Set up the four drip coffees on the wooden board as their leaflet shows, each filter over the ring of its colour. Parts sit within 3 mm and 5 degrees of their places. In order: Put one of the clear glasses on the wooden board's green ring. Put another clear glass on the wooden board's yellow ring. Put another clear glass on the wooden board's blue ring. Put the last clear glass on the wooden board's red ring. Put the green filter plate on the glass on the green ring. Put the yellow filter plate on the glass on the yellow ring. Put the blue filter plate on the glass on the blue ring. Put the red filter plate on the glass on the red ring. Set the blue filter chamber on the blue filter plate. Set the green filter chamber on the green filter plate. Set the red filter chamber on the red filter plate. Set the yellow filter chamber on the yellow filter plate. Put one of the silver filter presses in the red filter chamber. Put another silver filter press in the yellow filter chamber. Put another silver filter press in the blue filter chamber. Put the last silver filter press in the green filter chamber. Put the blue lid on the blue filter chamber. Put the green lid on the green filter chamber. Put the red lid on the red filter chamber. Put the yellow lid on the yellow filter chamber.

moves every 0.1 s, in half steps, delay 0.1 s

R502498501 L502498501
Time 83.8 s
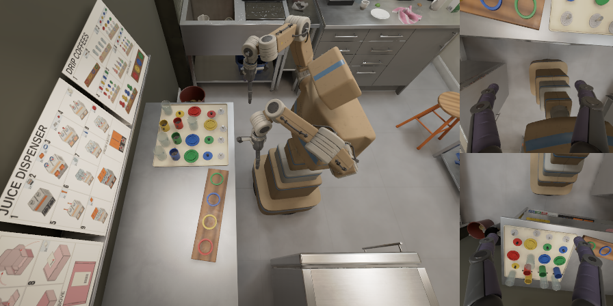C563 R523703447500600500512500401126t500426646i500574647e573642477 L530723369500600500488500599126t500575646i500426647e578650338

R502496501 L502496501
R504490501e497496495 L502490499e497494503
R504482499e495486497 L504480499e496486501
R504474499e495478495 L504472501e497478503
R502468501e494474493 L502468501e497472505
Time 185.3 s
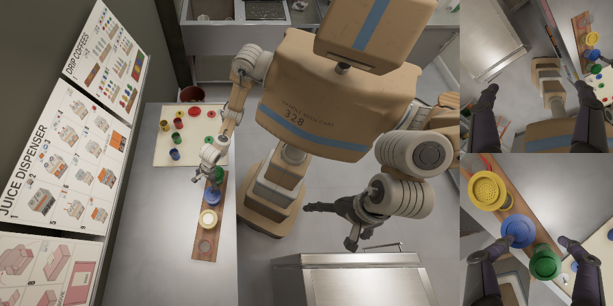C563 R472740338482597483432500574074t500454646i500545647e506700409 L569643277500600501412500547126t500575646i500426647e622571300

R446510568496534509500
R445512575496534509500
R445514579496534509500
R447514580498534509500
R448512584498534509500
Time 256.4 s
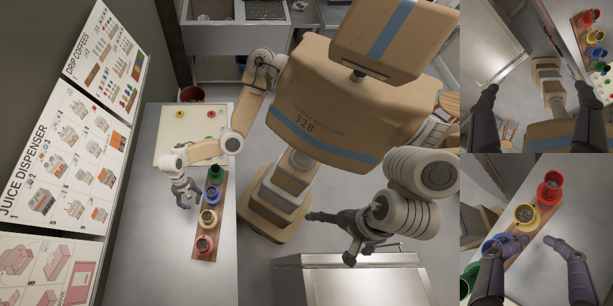C563 R463727311521590461413500451022t500480646i500519646e504677358 L569643268500600501418500557126t500575646i500426647e624571286

B516558432
B516556434
B514549443
B511542452
B507529467
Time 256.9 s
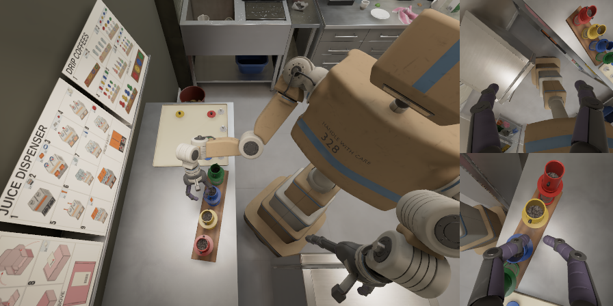C563 R471727318512590457404500473022t500480646i500519646e522677355 L564644252500600501434500575126t500575646i500426647e621571257

B504517481
hold
hold
hold
hold
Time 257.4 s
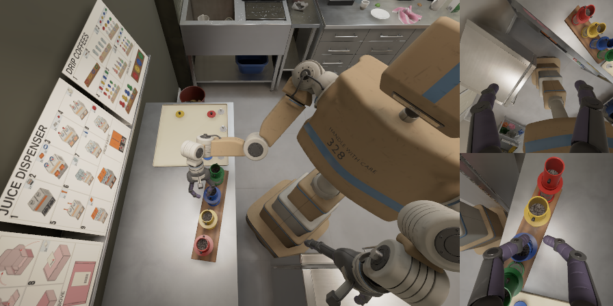C563 R473728320510590457402500478022t500480646i500519646e527677353 L562643250500600500438500578126t500575646i500426647e619571249

hold
R500486500502504501500
R490478503502508501500
R476480504506516500500
R464490505508524500500
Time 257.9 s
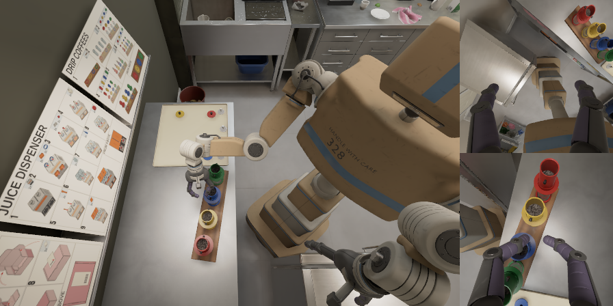C563 R471725320507590458402500482022t500480646i500519646e527676352 L562643249500600501438500578126t500575646i500426647e619571249

R456498508509532502500
R454500512509536502500
R453500517506536500500
R454502521504536501500
R459504525504536501500
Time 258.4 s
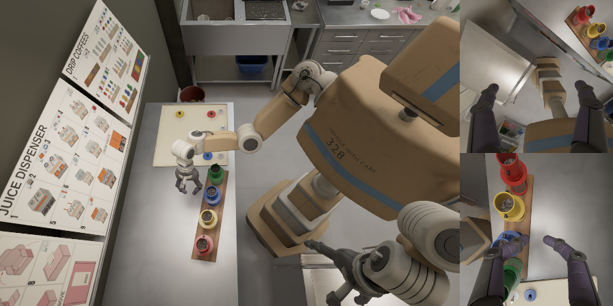C563 R457726323496594465401501513022t500480646i500519646e521677361 L562643249500600500438500578126t500575646i500426647e619571249

R465506530502538501500
R470506535502538501500
R479504537502538501500
R487506543501538502500
R492506548501538502500
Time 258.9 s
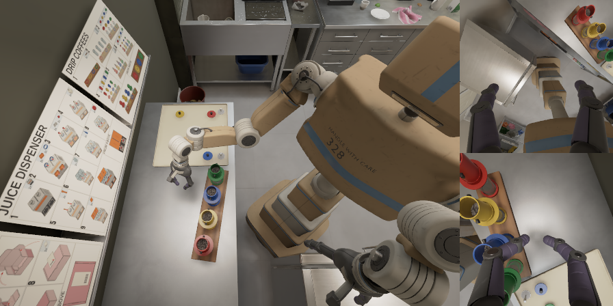C563 R448728332485595471412500547022t500480646i500519646e519678368 L562643249500600500438500578126t500575646i500426647e619571249

R499506550500536500500
R508506552500536500500
R515508556502538499500
R521508556502538499500
R528508557502536499500
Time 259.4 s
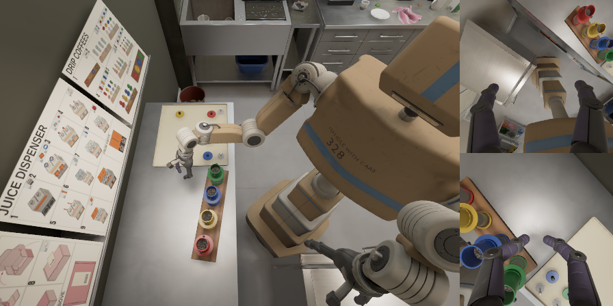C563 R448731347476595479434500575022t500480646i500519646e526685373 L562643249500600500438500578126t500575646i500426647e619571249

R533508555500536500500
R538508558500538500500
R540510558502536499500
R544512557502536499500
R548514555500536500500
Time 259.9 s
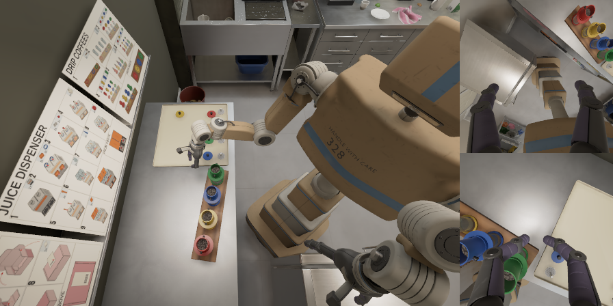C563 R457735364470595488464500593022t500480646i500519646e538694378 L562643249500600501438500578126t500575646i500426647e619571249

R549514551501536502500
R550516549502536501500
R550518549502536499500
R552522546501536502500
R553526544501538504500
